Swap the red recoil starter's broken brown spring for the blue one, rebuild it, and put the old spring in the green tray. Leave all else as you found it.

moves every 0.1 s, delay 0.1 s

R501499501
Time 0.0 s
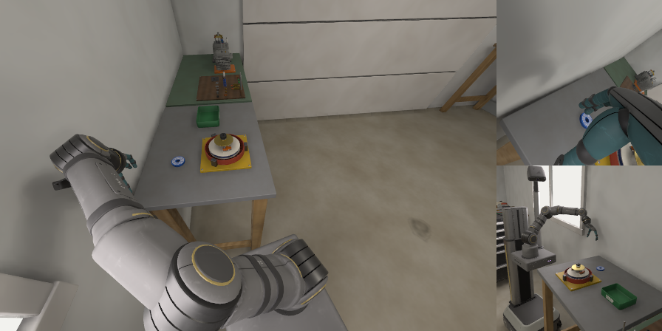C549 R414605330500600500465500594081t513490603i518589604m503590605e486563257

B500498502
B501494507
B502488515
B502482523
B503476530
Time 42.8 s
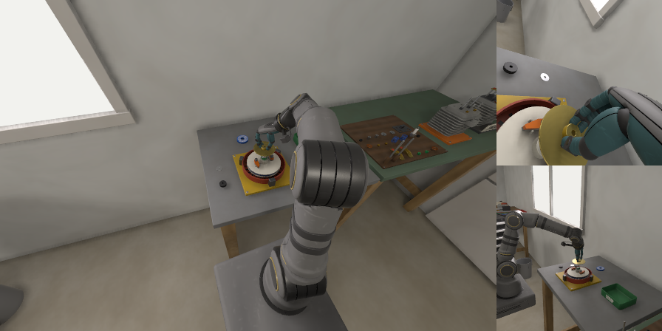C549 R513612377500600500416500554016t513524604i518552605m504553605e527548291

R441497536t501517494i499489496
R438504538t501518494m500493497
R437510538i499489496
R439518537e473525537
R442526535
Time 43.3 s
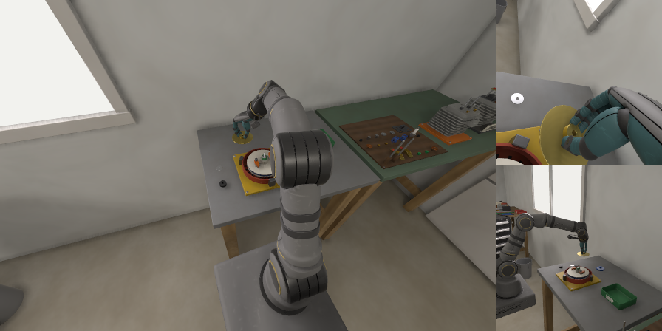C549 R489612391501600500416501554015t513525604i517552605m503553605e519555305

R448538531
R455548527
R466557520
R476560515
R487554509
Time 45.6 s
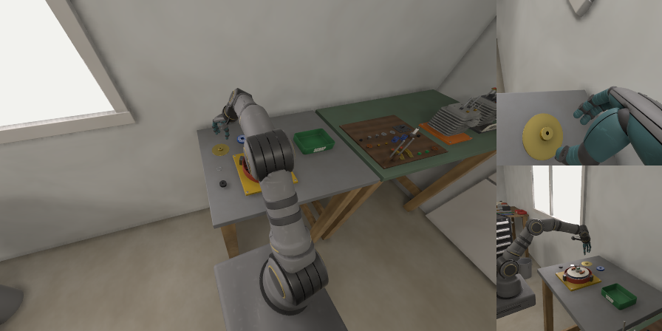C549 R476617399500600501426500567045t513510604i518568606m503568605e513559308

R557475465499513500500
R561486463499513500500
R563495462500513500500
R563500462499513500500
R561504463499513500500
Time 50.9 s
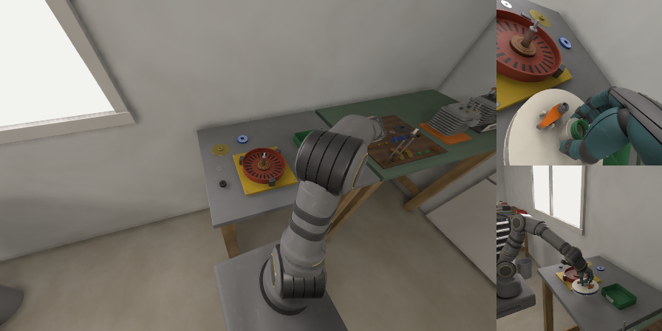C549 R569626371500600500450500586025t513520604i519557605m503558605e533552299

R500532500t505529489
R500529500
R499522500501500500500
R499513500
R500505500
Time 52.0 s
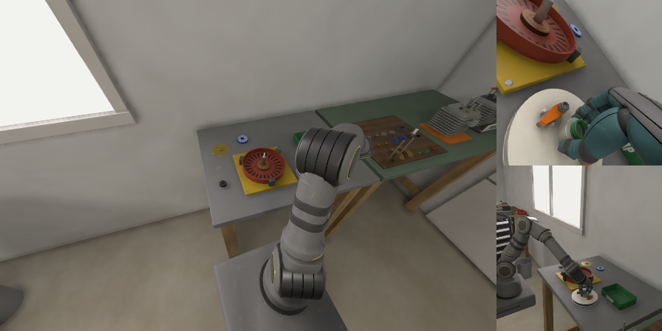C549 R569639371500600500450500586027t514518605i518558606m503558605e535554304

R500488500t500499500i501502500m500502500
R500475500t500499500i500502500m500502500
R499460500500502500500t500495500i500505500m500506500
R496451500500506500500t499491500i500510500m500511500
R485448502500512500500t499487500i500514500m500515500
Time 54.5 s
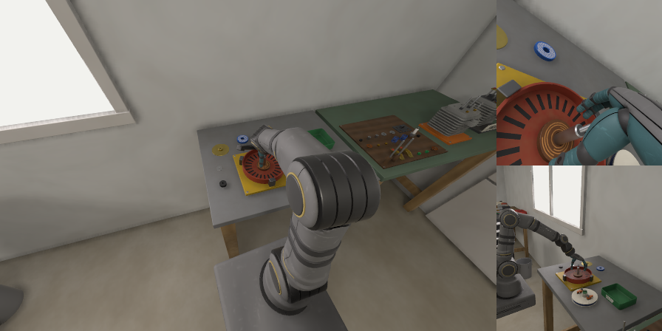C549 R516632375500600500528500596069t513498605i518579605m503580605e526547283

R500525500
R500517500
R501509500
hold
hold
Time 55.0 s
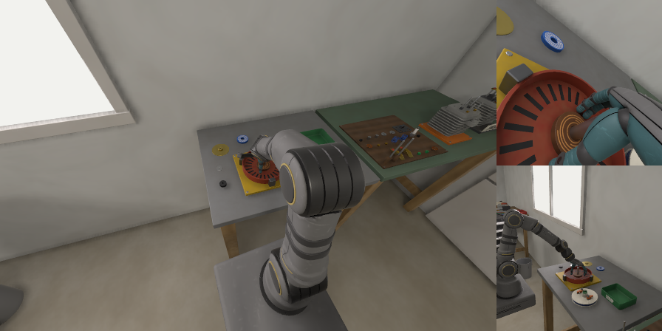C549 R516639375500600500527500596069t513498605i518579605m503580605e524547286

hold
Rt500501500i500496500m500497500
Rt500504500i500494500m500495500
Ri500494500
Ri500494500m500495500
Rt499503499i500494500m500495500
Rt499503499i500494500m500495500
Rt500504500i500499500m500495500
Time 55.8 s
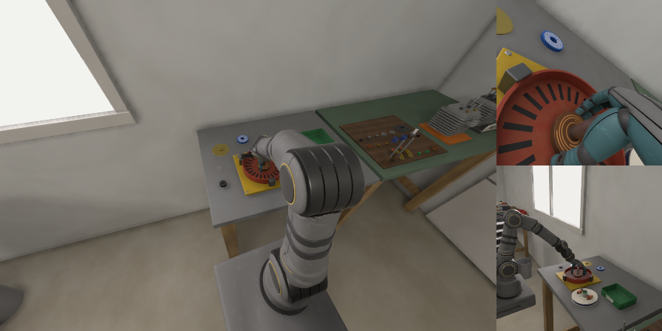C549 R517639375500600500528500596055t513504604i518570605m503573605e524547286

R500500500t500501500m500495500
Rm500495500
Rt500502500m501500500
Rt500509500i500494500m500498500
Rt501516500i499490500m500496500
R500498500t501520498i499487499m500494499
R500490500m500493499
R500479501i500487498
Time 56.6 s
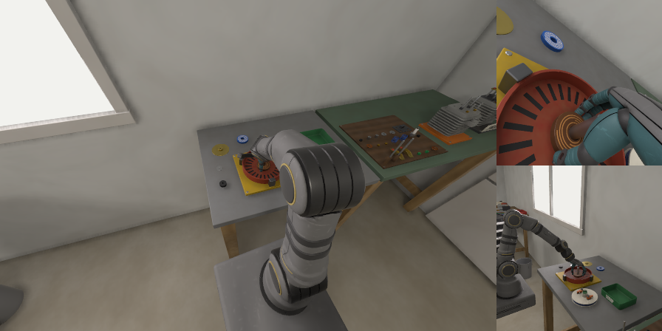C549 R517638375500600500528500596051t513507604i518570605m503571605e525547285

R500469501
R500464501m501493499
R500462500
R500461501
R500461500
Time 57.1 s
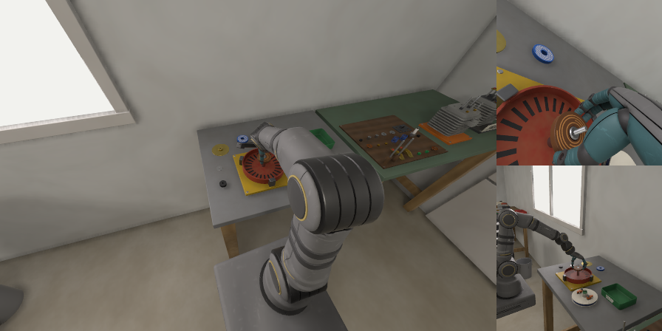C549 R517624375500600500528500596051t513506604i518569605m504571605e527546279

R500462503
R503467515
R505474531
R509484549
R511491562
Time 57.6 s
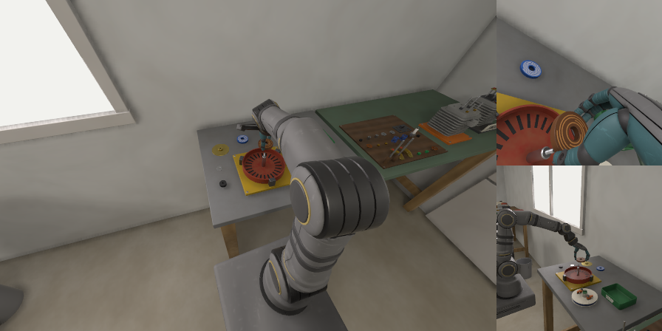C549 R518611383500600500528500596051t513506604i518569605m504571605e526547282

R513498569
R513505571
R512517567
R511531562
R509546550
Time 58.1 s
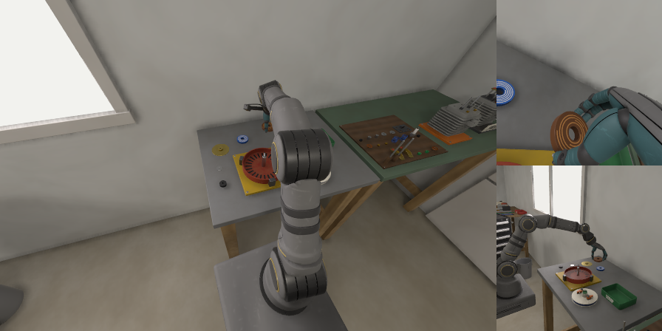C549 R522615411500600499528501596051t513506604i518569605m504571605e523557308

R507557538
R505562525
R503561515
R502551507
R500539502
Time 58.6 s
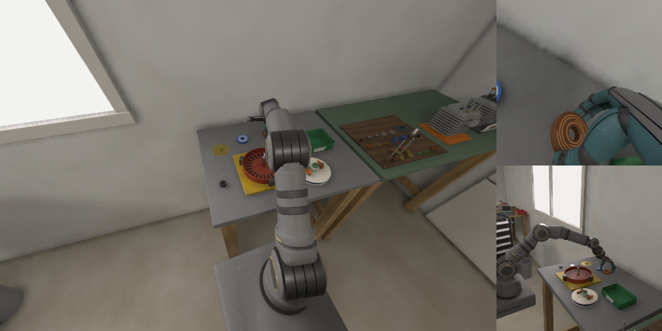C549 R524639421500600499528501596051t513506604i518569605m504571605e522568321

R501523500
hold
R500503500
hold
hold
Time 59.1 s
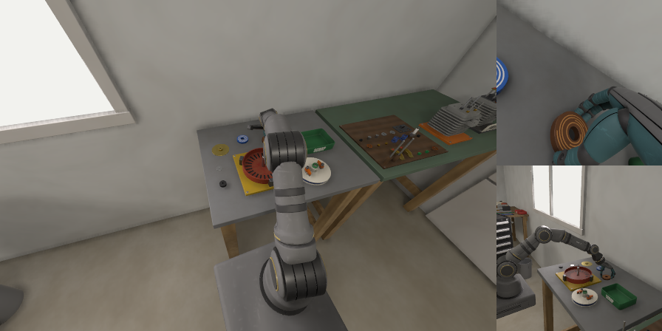C549 R524644422500600500528500596051t513506604i518569605m504571605e521570322

hold
Rt500510500i499494500m500497500
R500498500t499500500i500499500m500499500
Rt500499500i500501500m500501500
R500496500t500499500i500502500m500502500
R500489500t500499500i500502500m500503500
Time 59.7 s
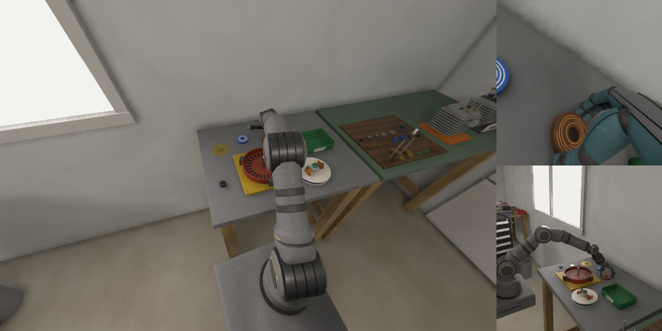C549 R524644422500600500528500596055t513504604i518571605m503572605e521570322

R498479500t500498500i500503500m500503500
R486471501500499500500t500494500i500508500m500507500
R471468502500498500500t500495500
R455474503500496500500t500497500
R445482504500496500500i499502500
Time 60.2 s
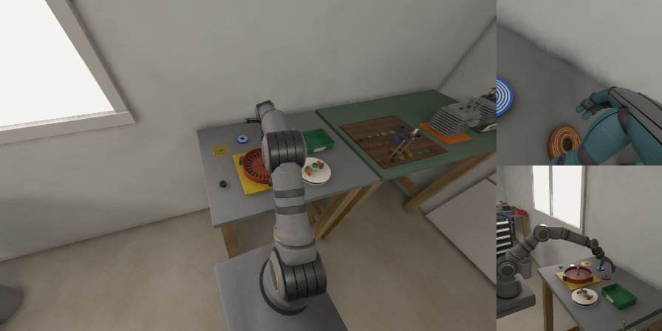C549 R516634422500600500526500597068t513498604i518579605m503579605e519568320

R440491504500496500500
R441498504500496500500
R453505503
R468510502500498500500
R483509501
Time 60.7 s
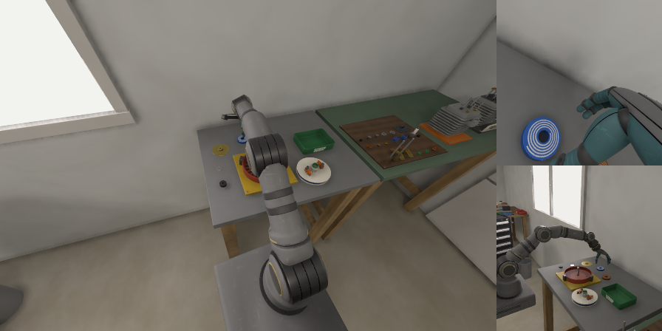C549 R495633423500600500521500598069t513498604i518580605m503579605e511573322

R492505500
hold
hold
hold
R501503499
R501507499
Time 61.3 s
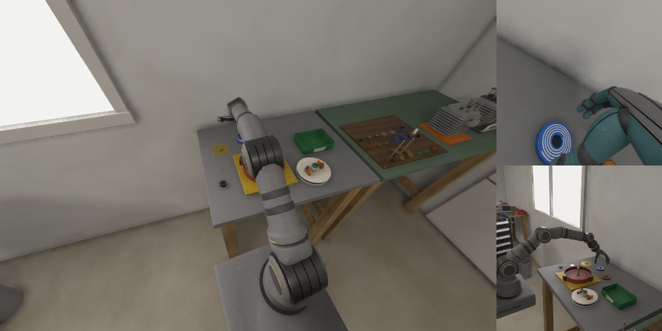C549 R493635423500600500521500598069t512498604i518580605m503579605e510574322

R501512499
R501515499
R501516500
R501515500
R500515500
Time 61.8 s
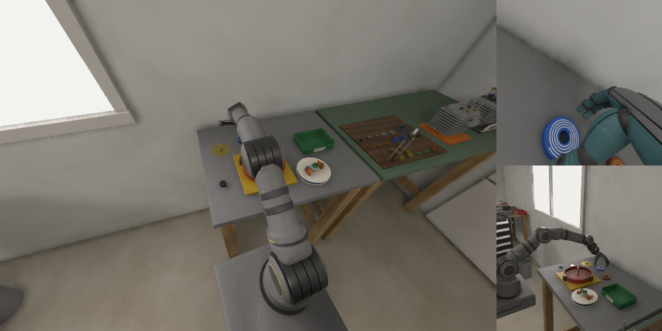C549 R493641423500600500521500598069t512498604i518580605m503579605e509575323

R500514500
R500511500500499500500
hold
hold
hold
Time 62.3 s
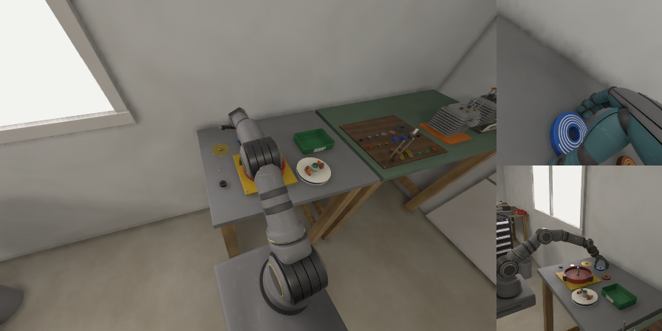C549 R493645423500600500520500598069t512498604i518580605m503579605e509576324

Rt500503500i500497500m500497500
Rt500505500i500495500m500495500
Rt500505500i500495500
Rt500505500i500495500m500495500
Rt500505500i500495500m500495500
Rt500505500i500495500m500495500
Rt500501500i500495500m500495500
Rt500503500i500498500m500499500
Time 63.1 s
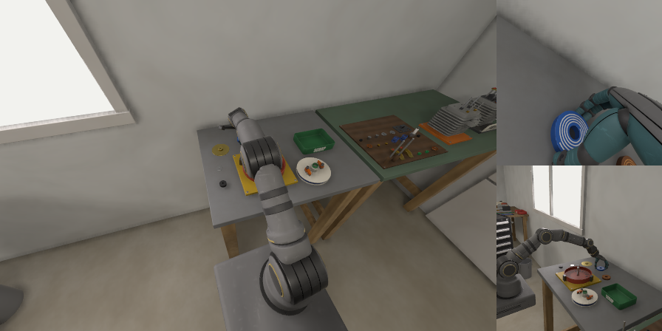C549 R493645423500600500520500598054t513505604i518571605m503571605e509576324

Rt500511500i500495500m500498500
Rt501518499i500491500m500496500
R501498500t501520498i500489499m500495499
R501488499t501519498i500487499m500493499
R502475498
R504458491
R509446483
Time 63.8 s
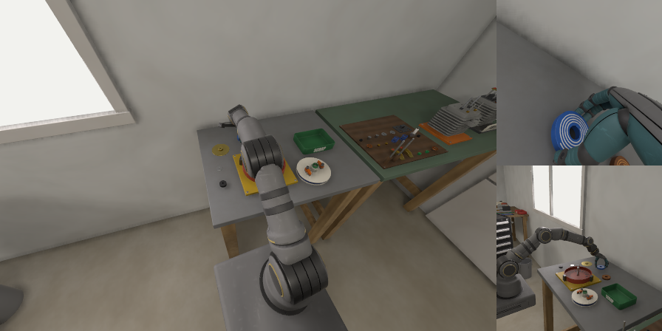C549 R494638422500600500520500598051t513507604i518571605m503572605e510573322

R515444470
R520448459
R525459449
R528470442
R531480437
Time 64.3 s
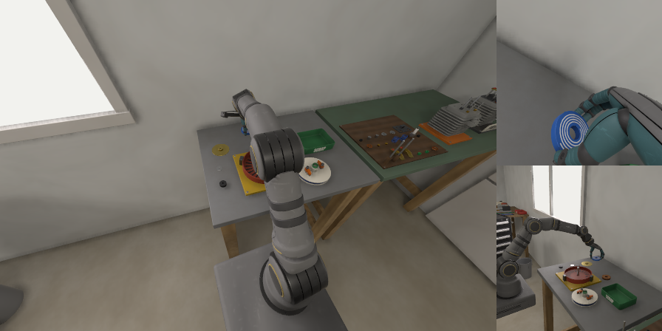C549 R502618406500600501520499598051t513507605i518571605m503572605e516556304

R532488435
R532495435
R530501438
R524507449
R518510463
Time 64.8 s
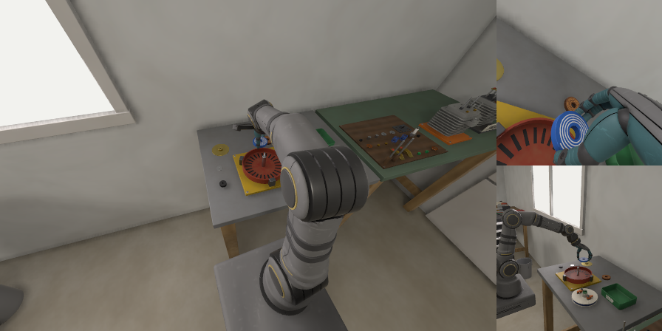C549 R514616380500600501520499598051t513507605i518571605m503572605e526546280

R510509479
R505505491
hold
hold
hold
hold
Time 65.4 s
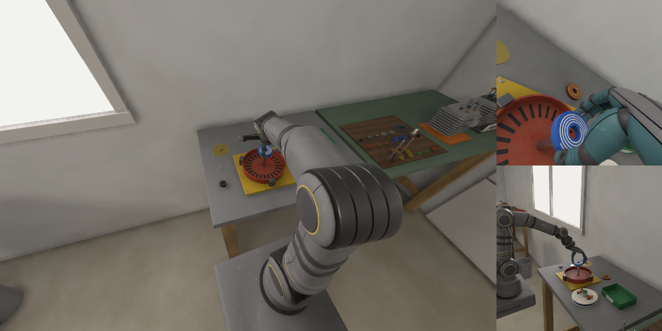C549 R517618375500600500520500598051t513507605i518571605m503572605e528546276

R499501500
R499505500
R499509500
R500512501t502519498i499488499
R500514501
R501515501
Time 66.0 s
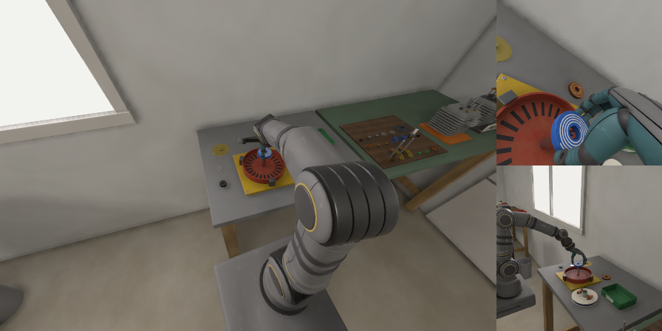C549 R516622375500600500520500598051t513507605i518571605m503572605e528546277

R501517500
R500521500
R500525500
R500529500
R500529501
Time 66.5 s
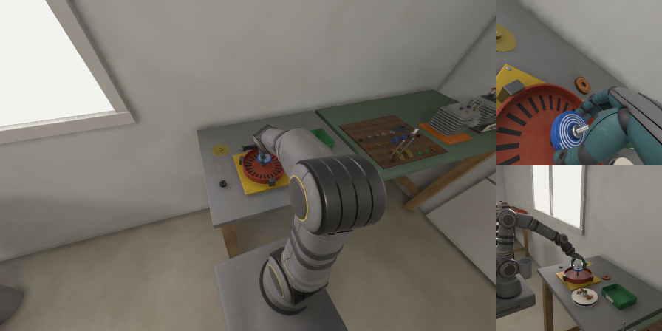C549 R516631375500600500520500598051t513507605i518571605m503572605e526546281

R500526501
R500521500
R500513500
hold
hold
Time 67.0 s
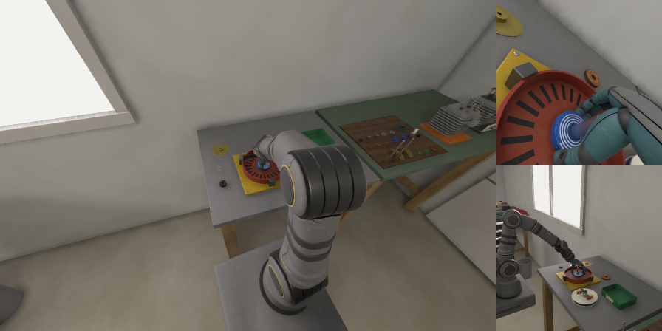C549 R516639375500600500520500598051t513507605i518571605m503571605e524547285

hold
Rt501514499i499491499m501495499
R501499501t500505500i500497500m500498500
Rt500499500i500501500m500501500
R501496501t500499500i500501500m500501500
R500487500t500499500i500502500m500502500
R500474500t500498500i500502500m500503500
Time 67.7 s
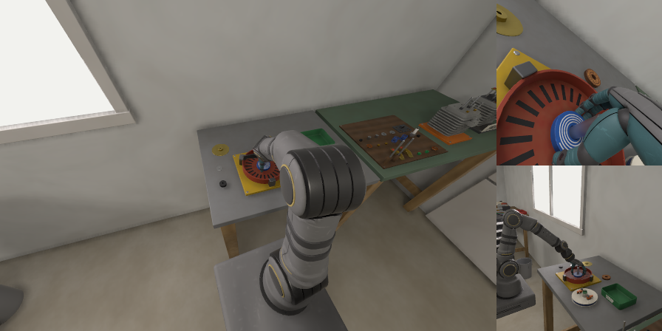C549 R516638375500600500520500598055t513505605i518573605m503573605e525547284

R500460500t500495500i500506500m500506500
R500449500t500494500i500506500m500506500
R500443501
R503442500i500502500
R518451499499494500500
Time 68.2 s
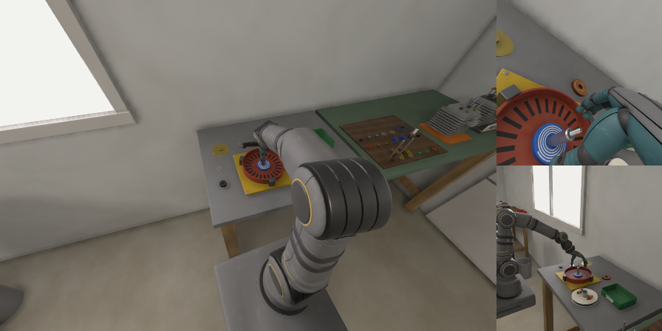C549 R516620375500600500520500598068t513499605i518579605m503579605e528546276

R537463498499487500500
R555478497500481500500
R566491496500478500500
R571501496500476500500
R573507495500475500500
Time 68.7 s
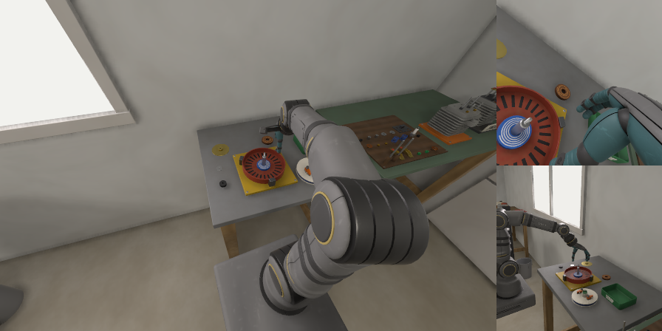C549 R534608374500600499499501600069t513499605i518580605m503580605e533546272

R572514496500475500500
R569520496501475499500
R560531498502476499500
R550539499502477499500
R534541500502481500500
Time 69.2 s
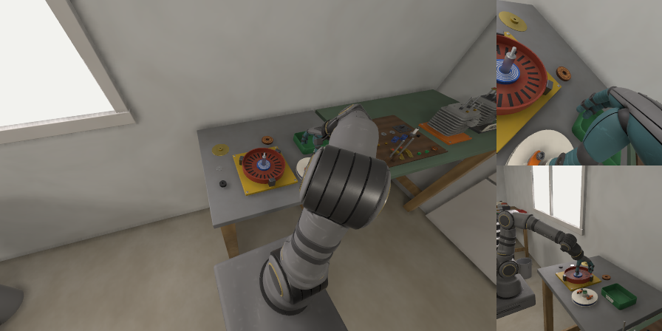C549 R562617371500600498465501594069t513499605i518580605m503580605e530549291

R519537500501485500500
R508524500501491500500
hold
R501504500
hold
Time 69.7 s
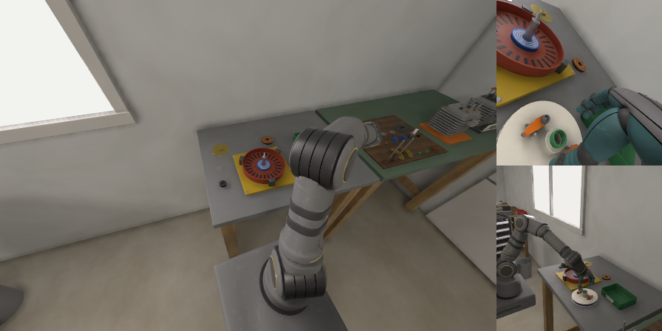C549 R569628371500600500450500587069t513499605i518580605m503580605e532553301

hold
hold
R499503500t500506500i500495500m500495500
R498507500t500511500i500489500m500489500
R498513500t500503500i500498500m500499500
R499516500t500509500i500495500m500497500
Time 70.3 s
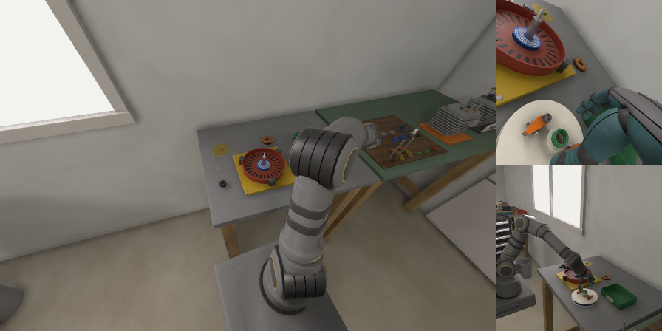C549 R569630371500600500450500587055t513505605i518573605m503573605e532553302

R500518500t500503500i500497500m500496500
R500518500t500504500m500495500
R500518500i500499500m500499500
R499517500t500508499i500495499m500498499
R500512500t500501500i500498500m500498500
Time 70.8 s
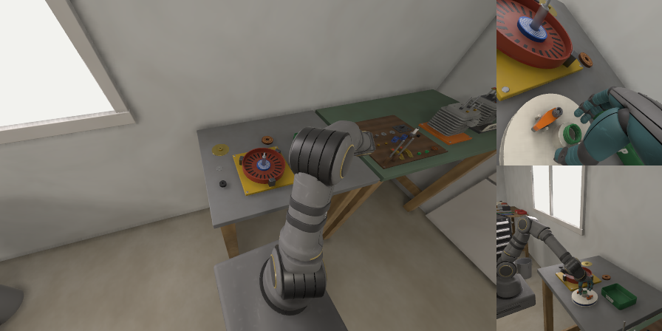C549 R569637371500600500450500587048t513510605i518570605m503570605e532555305

Rt500505500i500496500m500497500
Rt500497500i500501500m500499500
hold
Ri500502500
hold
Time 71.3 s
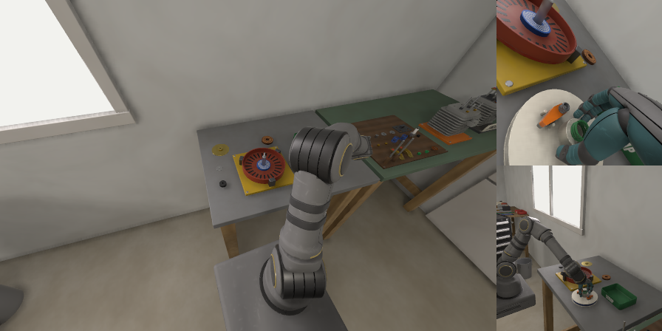C549 R569639371500600500450500587045t513511604i518568605m503568605e533555305

hold
hold
R499499501
hold
hold
R500500501
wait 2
Rt500506500i500495500m500495500
hold
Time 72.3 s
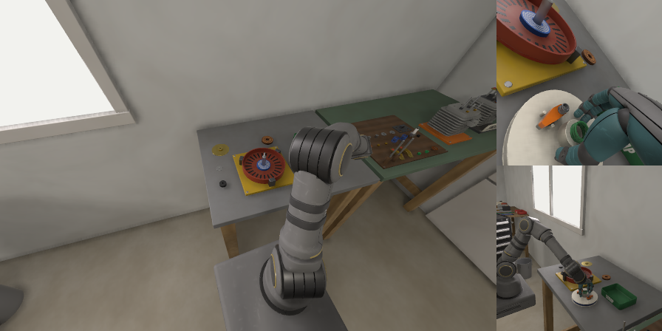C549 R569639371500600500450500587045t513510604i518568605m503568605e532555305

Ri500495500m500495500
Rt500504500i500495500m500495500
Rt500504500i500495500m500495500
Rt500499500i500495500m500495500
Ri500495500m500495500
